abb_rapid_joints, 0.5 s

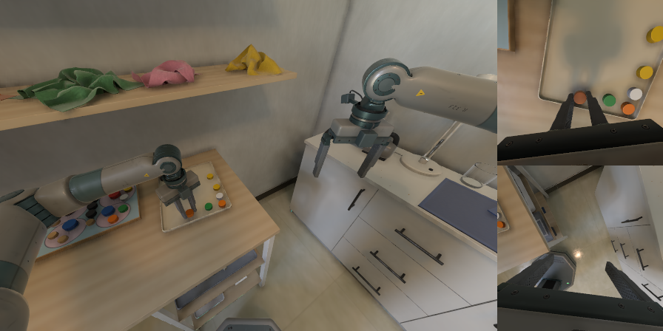R joints 106 53 -88 117 -75 98 -114, 516 -271 240, 0 0 -100, 0 -100 0, 128. L joints 65 48 -69 121 -104 100 -63, 510 237 31, 0 0 -100, 74 -67 0, 31. Torso joints 632. Base. Camera 140 1 586, 76 1 -65, 1 -100 0
T_ROB_R: MoveAbsJ [105.6,52.7,-88.4,117.0,-75.1,98.1,-114.5], vmax, fine, tool0;
T_ROB_R: g_MoveTo 128.0;
T_ROB_L: MoveAbsJ [64.6,47.7,-69.4,120.7,-104.2,99.5,-63.2], vmax, fine, tool0;
T_ROB_L: g_MoveTo 30.6;
Set_torso [631.8];
Set_base [0.0,0.0,0.0];

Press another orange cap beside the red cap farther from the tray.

T_ROB_L: MoveAbsJ [66.2,56.9,-65.8,119.4,-99.5,99.5,-70.1], vmax, fine, tool0;
T_ROB_L: g_MoveTo 0.2;
